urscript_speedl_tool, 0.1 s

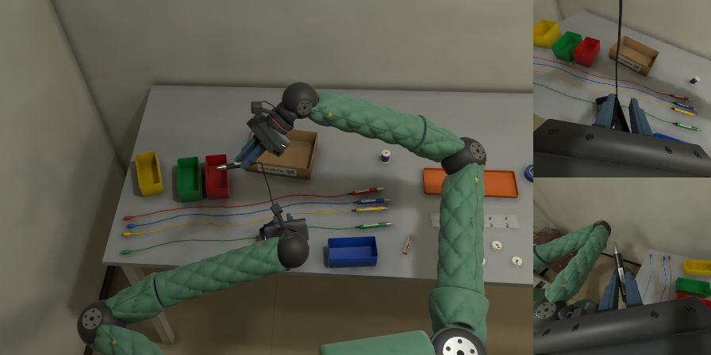R -125 1148 894, -71 57 -42, -51 0 86, 13. L -34 1376 864, -11 59 80, 99 0 14, 26. Camera 2349, -5 81 59, 100 6 0

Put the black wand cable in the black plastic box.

speedl(in_tool([0.000, 0.000, -0.001, 0.00, 0.00, 0.00]), a=5) # right
rq_move(254) # right
speedl(in_tool([0.075, -0.036, 0.131, -0.04, 0.13, -0.03]), a=5) # left
rq_move(153) # left
